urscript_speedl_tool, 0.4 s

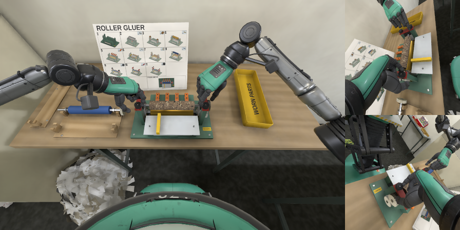R 130 373 309, -1 100 0, -85 -1 -53, 21, tips 15 23 124, 14 75 126, 6 44 72, -9 40 64, -21 39 59. L -135 370 279, 1 100 0, -85 0 -53, 21, tips 15 -23 124, 15 -75 126, 6 -43 74, -10 -40 65, -21 -39 59. Base. Head 0 50. Camera 1300, 0 83 55, 100 0 0

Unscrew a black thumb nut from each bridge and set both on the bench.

speedl(in_tool([0.054, 0.052, -0.002, 0.00, 0.00, 0.09]), a=5) # right
rq_move(212) # right
set_thumb([0.000, 0.000, 0.000]) # right
set_index([0.002, -0.011, 0.000]) # right
set_middle([0.001, -0.003, 0.003]) # right
set_ring([0.000, 0.002, 0.004]) # right
set_little([0.000, 0.000, 0.003]) # right
speedl(in_tool([-0.055, -0.053, -0.001, 0.00, -0.01, 0.08]), a=5) # left
rq_move(214) # left
set_thumb([0.000, 0.000, 0.000]) # left
set_index([0.001, 0.014, -0.002]) # left
set_middle([0.000, 0.000, 0.000]) # left
set_ring([0.000, -0.002, 0.003]) # left
set_little([0.000, 0.000, 0.000]) # left
set_base([0.000, 0.000, 0.000])
set_head([0.00, 0.00])
